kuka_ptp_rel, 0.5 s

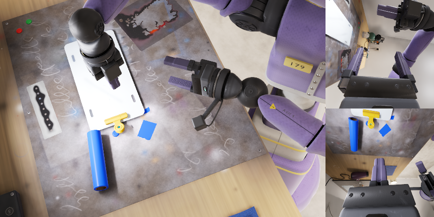R joints -13 117 22 75 125 -95 -63, 333 -380 227, 5 17 -98, -87 49 4, 0. L joints 90 -1 -86 104 22 -20 153, 265 -270 238, 5 -100 -7, 1 -7 100, 68. Torso joints 339. Camera 716 -23 1053, -39 -25 -89, -42 90 -7

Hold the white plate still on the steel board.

R: PTP_REL {A1 2.54, A2 -3.52, A3 2.27, A4 3.28, A5 -3.71, A6 -1.51, A7 2.51}
L: PTP_REL {A1 -8.61, A2 -1.34, A3 6.86, A4 1.24, A5 10.23, A6 -5.68, A7 -19.97}
SET_torso({t1 -45.8})
